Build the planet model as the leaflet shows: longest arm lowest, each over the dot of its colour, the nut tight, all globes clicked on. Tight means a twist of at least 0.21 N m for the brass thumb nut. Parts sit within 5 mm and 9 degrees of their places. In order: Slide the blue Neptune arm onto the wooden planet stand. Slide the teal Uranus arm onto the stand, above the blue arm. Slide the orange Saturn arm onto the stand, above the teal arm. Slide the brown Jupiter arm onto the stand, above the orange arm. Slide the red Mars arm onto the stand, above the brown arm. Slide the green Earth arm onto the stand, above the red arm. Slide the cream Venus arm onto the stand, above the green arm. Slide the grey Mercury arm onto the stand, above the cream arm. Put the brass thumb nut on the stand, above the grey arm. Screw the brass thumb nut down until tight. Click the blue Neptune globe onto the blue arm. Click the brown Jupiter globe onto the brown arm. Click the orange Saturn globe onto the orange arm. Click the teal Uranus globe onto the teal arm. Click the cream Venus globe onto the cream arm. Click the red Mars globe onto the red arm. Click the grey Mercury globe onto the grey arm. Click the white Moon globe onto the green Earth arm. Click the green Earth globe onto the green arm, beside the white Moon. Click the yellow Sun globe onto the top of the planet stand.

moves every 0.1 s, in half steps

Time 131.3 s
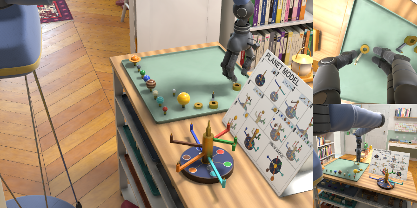C532 R574744692500600500420500439042t500467676i515532678m485531678e522616605

hold
hold
R498514501
R496532502
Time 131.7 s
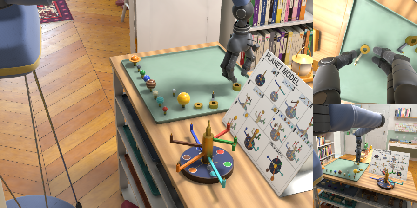C532 R574746692500600500420500439042t500467676i515532678m485531678e522617605

R496546502
R496546502
R496536502
R496522502
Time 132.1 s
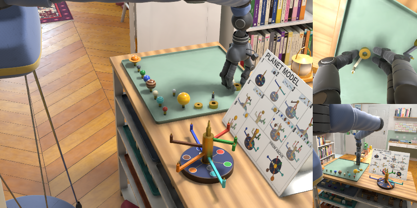C532 R573755692500600500420500439042t500467676i515532678m485531678e522623607

R498508501
hold
hold
Rt500503501i500497501m500497501
Rt500511500i500489500m500489500
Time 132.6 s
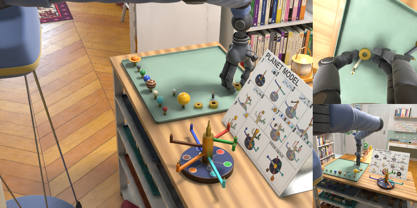C532 R574756692500600500420500439041t500467676i515531678m485531678e522624607

Rt500511500i500489500
Rt500511500i500489500m500488500
Rt500505498i500497499m500498499
Rt500514494i500490496m500491496
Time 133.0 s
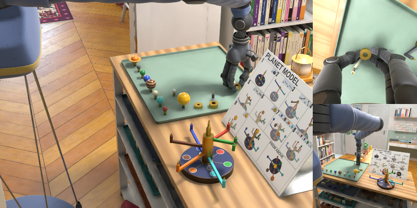C532 R574756692500600500420500439025t500476677i515523679m485523679e522624607

Rt500523488i500483492m500484492
R496494502m500483493
R496484502m500482494
R498472501t500520491
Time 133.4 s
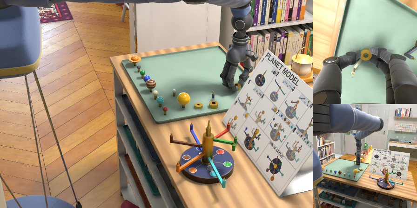C532 R573755692500600500420500439022t500479675i515521677m485523677e522623606

R498466501
R496468500m500482493
R496474502
R499484503
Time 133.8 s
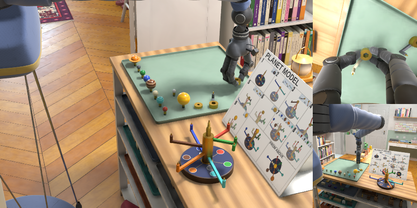C532 R573749692501600500420501440022t500479675i515521677m485523677e522620605

R499492503
hold
hold
R496478500
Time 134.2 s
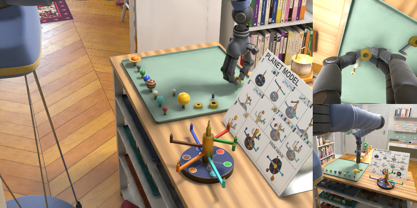C532 R573749692500600500420500439022t500479675i515521677m485523677e522619605

R496456495
R491434478e500458478
R483426457499500503500e500448455
R477428435499498503500
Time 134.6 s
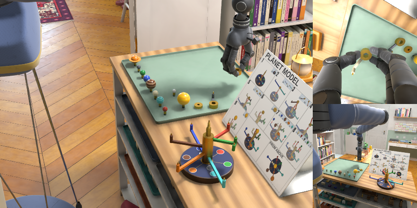C532 R572736687500600500420501439021t500479675i515521677m485523677e522609598

R469446417499496503500
R468450407501496502500
R465464401499496503500
R465472401497496504500
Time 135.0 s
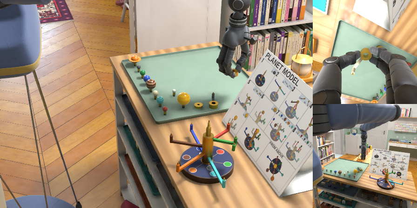C532 R565726665500600500423500437021t500479675i515521677m485523677e521602576

R463476402499496503500
R462480400499496503500e477482407
R462480396499496503500
R464476400499496503500
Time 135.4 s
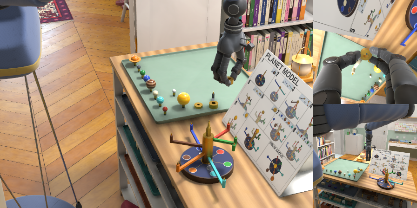C532 R558722643499600500425500434021t500479675i515521677m485523677e515597554

R464478400499496503500
R465478401497496504500
R463478398497496504500e460488413
R462478400499496503500e454490411
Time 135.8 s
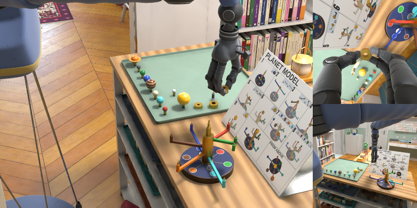C532 R551718620498600499427498432021t500479675i515521677m485523677e507594533

R464478400499494503500e451490413
R463480402e449494418
R466478403499496503500e444496418
R465478401499496503500e440498418
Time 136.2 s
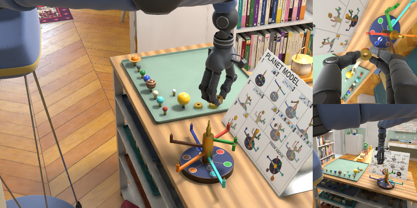C532 R544714598497600500429498429021t500479675i515521677m485523677e495592514

R464476400498496501500
R464478404498496501500
R468480411
R474484433
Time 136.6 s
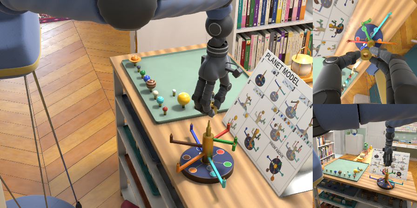C532 R537710578498600499431498428021t500479675i515521677m485523677e480593496

R483488457
R492492479
R496494495
R497496504498500501500
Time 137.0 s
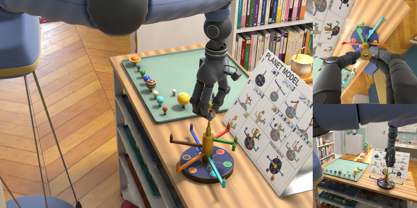C532 R536709573497600499431497428021t500479675i515521677m485523677e476594491

R497496504
R498498501
R498510501e504502503
R498524501501498502500
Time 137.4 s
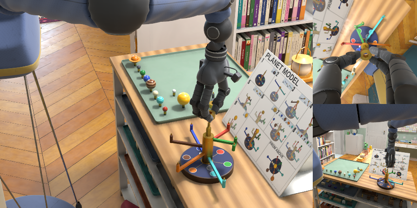C532 R536711573497600499431497428021t500479675i515521677m485523677e477593492

R498536501
R498544501
R496538502
R496530500
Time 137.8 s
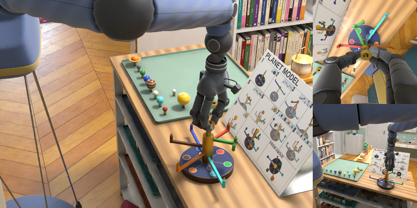C532 R536720573496600499431496427021t500479675i515521677m485523677e479597493

R496526502
R496528502
R498524501500498500500e506512504
R498516501500496500500t500519492m500481493e504504503
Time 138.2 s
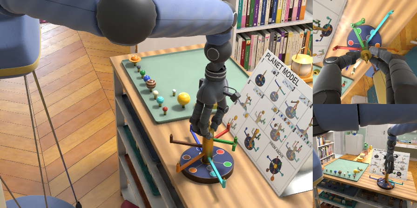C532 R536727573495600499432496427021t500479675i515521677m485523677e480600494

hold
hold
R498498501500498500500
hold
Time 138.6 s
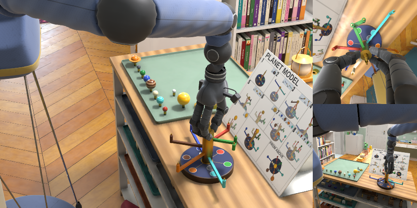C532 R536727573496600499433496426021t500478675i515521677m485523677e480600494

hold
Rt500515495i500488496m500485495
Rt500505499i500496499m500495499
Rt500499500i500501500m500501500
Rt500498500i500502500m500502500
Rt500497500i500503500m500503500
hold
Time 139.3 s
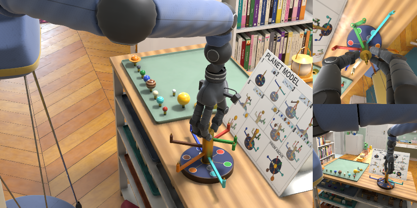C532 R536727573496600499433496426027t500476675i515523677m485526678e480600494

Ri500502500
hold
R496494502t500499500i500502500
R496482502t500497500i500503500m500501500
R496466502t500496501i500503501
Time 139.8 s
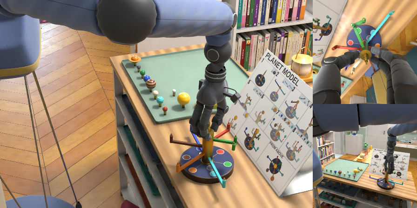C532 R536726573496600499433496426031t500474675i515526677m485527678e480600494

R497442504
R496430511500502500500t500498501
R493444546500506500500i500501500m500501500e512474516
R489470583500510500500t500499500e538478541
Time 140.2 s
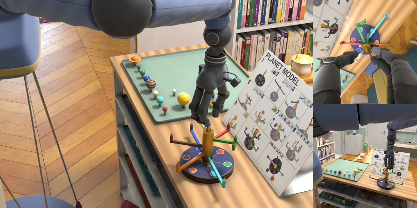C532 R535714577496600500432497427036t500470676i515529678m485528678e479595494

R487498605499516498500
R486516607499522498500
R487522609500524500500
R490524607502522499500e557510572
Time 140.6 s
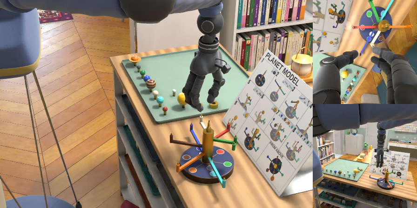C532 R532717600497600499422497438037t500470676i515529678m485529678e492595509

R498526606501522497500
R504526605501522497500
R513526605501522497500
R521528603501522497500e552524588
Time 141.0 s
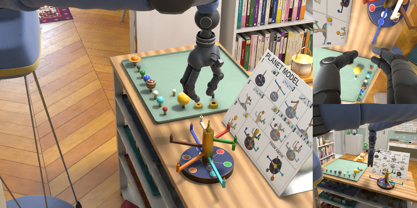C532 R533723623498600499412498452037t500470676i515529678m485529678e505598528

R530526601501522497500e547520586
R535526599501522497500e542526586
R538530597501522497500e539532588
R539536592501522497500e534536588
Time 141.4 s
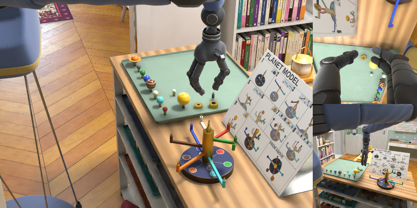C532 R541730644498600499405498467037t500470676i515529678m485529678e515602549

R534546583500520496500
R530556570500516496500
R519552544501510497500
R507540519
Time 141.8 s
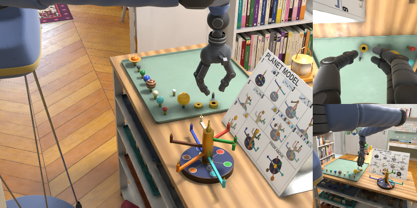C532 R547741659499600499402499479037t500470676i515529678m485529678e520611565

R502520504
R498506501501500497500
hold
hold
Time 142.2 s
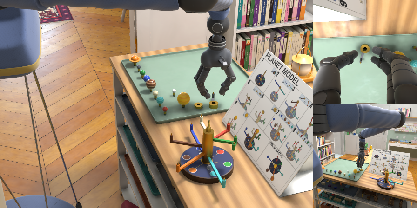C532 R548744660500600500402500480037t500470676i515529678m485529678e520613566

R498512501
R499530498500502500500t500503500i500498500m500498500
R499542498t500499500i500501500m500501500
R500542500t500503500i500498500m500498500e503526510
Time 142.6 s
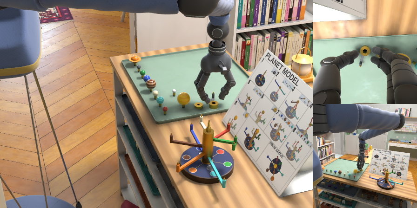C532 R548750659500600500402499481035t500471676i515528678m485528678e520617566

R496534502t500499500i500499500m500500501
R496520502i500499500
R498508501t500499500
hold
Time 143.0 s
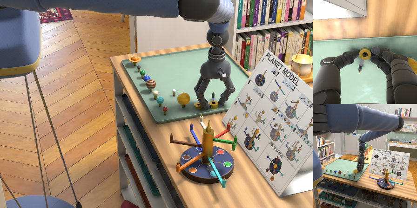C532 R548756660499600500402499481035t500470676i515528678m485528678e520620567

hold
Rt500508500i500492500m500494500
Rt500511500i500490500
Rt500505500i500496500
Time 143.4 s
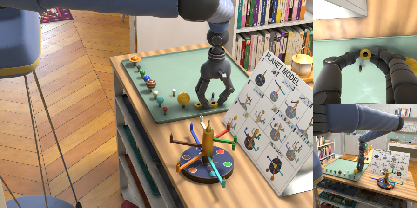C532 R548756660500600500402500481025t500476677i515524679m485524678e520620567

Rt500498500i500501500m500494500
Rm500494500
Rt500511497i500491498m500493498
Rt500523492i500483495m500488495
Rt500530487i500478492m500483492
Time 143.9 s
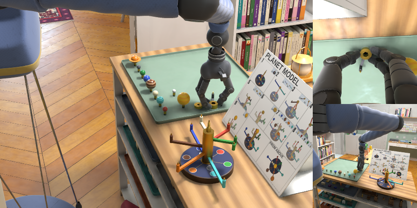C532 R548756660500600500402500481021t500478676i515523678m485519678e520620567

R498496501t500527488
R497490499t500524489m500484494
R498480501t500521491i500480493m500487495
R498468501t500516494i500485495m500491497
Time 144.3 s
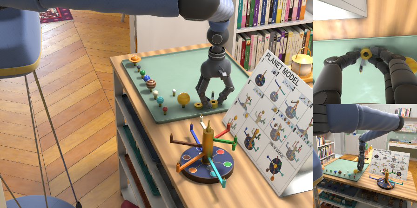C532 R548754659500600500402500481021t500478676i515523678m485519677e520619567

R496466502t500515494m500492497
R496470502t500517494i500484495m500491497
R497478504t500519493i500482494m500488496
R499488503t500521491i500480493m500486495
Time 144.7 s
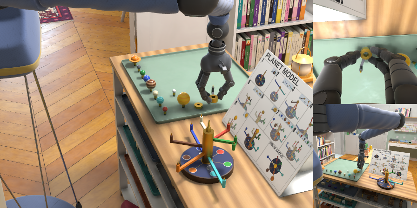C532 R548748659500600500402500481021t500478676i515523678m485520677e520616566

Rt500522491
hold
Rt500521491
R498486501
R498470501500502500500
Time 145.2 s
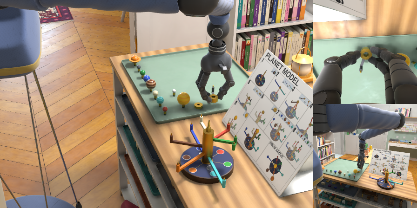C532 R548748659500600500402500481021t500478676i515523678m485519677e520616566

R496450493500512500500
R493434477500528500500
R491432464500544500500e487472451
R491444458500554500500e486476453
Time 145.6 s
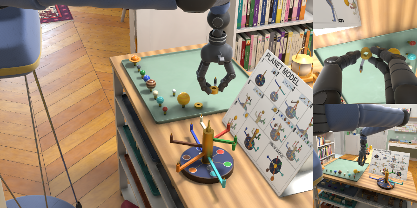C532 R547736655500600500400500500021t500478676i515523678m485519677e518610558

R491456453498558501500e486460462
R489464450498558501500e483460457
R488466448498558501500t500520492m500487496e482482449
R488472444499558503500e480494445
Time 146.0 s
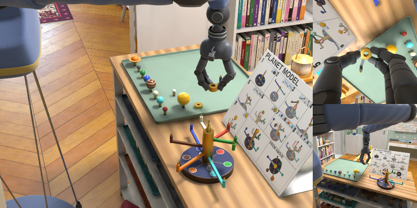C532 R546728644500600500410500543021t500478676i515523678m485520677e514603548

R489474441501558502500e476474447
R489476441500558500500e475472450
R486476444498558501500e475490445
R486480444499558503500e475504443
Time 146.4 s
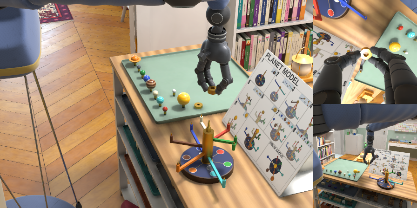C532 R544723631499600500437499577021t500478676i515523678m485519678e509598536

R489482441501558502500e471506441
R488482439500560500500t500519492i500481493m500488495e468504440
R486480440500558500500e467488447
R487480442500558500500e467478451
